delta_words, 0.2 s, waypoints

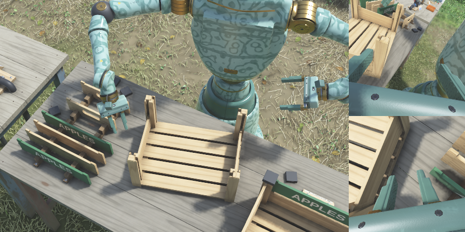R -235 1408 921, 22 84 -50, -93 2 -38, 34. L 387 1282 986, -93 31 19, 17 -11 98, 110. Base. Camera 1553, -1 82 57, 100 2 0

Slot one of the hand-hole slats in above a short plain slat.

R left 19 up 1 away 21 ccw 9 tipright 1 L down 1 tipaway 0 B500500501
